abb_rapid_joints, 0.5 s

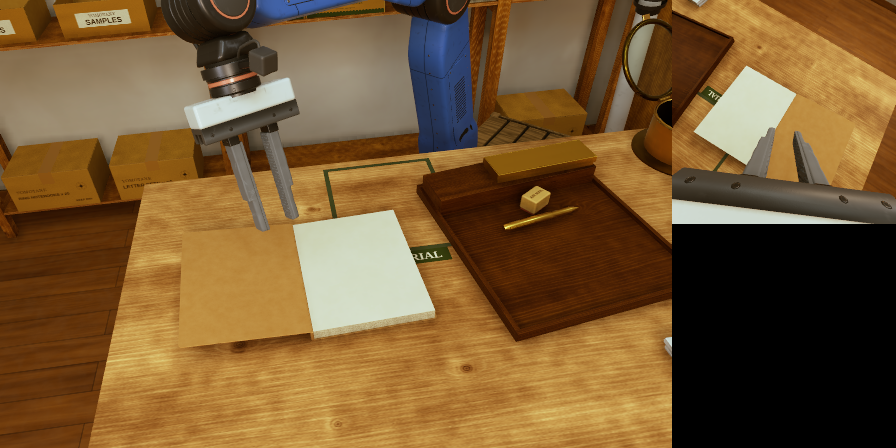R joints 4 10 73 24 89 -73, 932 -7 114, 15 39 -91, 94 -33 2, 32. Camera 1324 421 587, -58 -48 -65, -61 79 -4
MoveAbsJ [3.9,9.7,72.8,23.5,89.4,-73.1], vmax, fine, tool0;
g_MoveTo 32.4;

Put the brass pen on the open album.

MoveAbsJ [-3.6,5.7,76.6,17.8,93.2,-87.4], vmax, fine, tool0;
